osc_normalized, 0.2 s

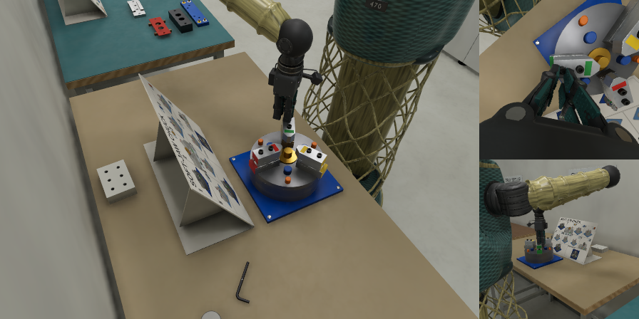R 519 -81 166, 1 0 -100, 98 22 1, 11. Base. Camera 1197 246 832, -53 -37 -76, -58 81 1

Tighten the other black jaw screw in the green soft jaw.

[-0.045, 0.001, -0.005, -0.002, -0.003, -0.591, 1.00, 0.000, 0.000, 0.000]
